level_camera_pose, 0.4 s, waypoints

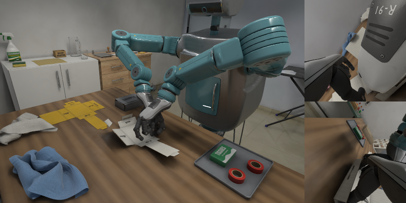R -14 394 629, -24 96 -18, 57 -1 -82, 56, tips 13 -3 124, 15 94 125, 6 44 73. L 6 373 539, 5 99 -12, 82 3 58, 39, tips 15 -10 115, 15 -84 116, 6 -43 71. Base. Camera 408, 1 40 91, 100 -3 0
R496598407476596482557499418056t500500500i500500500m500500500 L501593385505599488582503558039t500500500i500500500m500500500 B500500500

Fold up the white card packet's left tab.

R496600407476596482557499418055t502501500i500501500 L504589381505599488582503558039m500499503
